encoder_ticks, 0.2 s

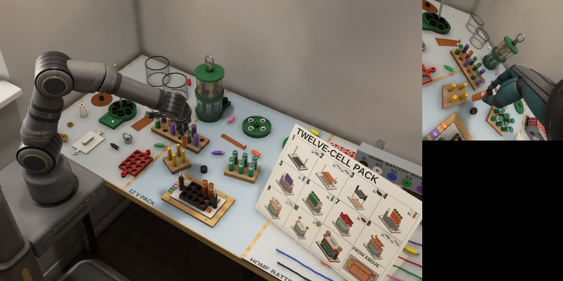R joints 56 13 13 111 43 45 -89, 419 -214 999, 0 0 -100, 96 29 0, 7, tips 13 25 104, 13 51 105, 5 38 53. Torso joints 566. Base. Camera -459 -913 2029, 60 40 -69, 56 -83 0
2690,2199,2198,3317,2538,2556,1030,7,13,25,104,13,51,105,5,38,53,566,0,0,2048

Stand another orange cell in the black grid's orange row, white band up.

2749,2203,2144,3308,2552,2556,1032,0,14,34,102,14,42,102,5,38,53,566,0,0,2048
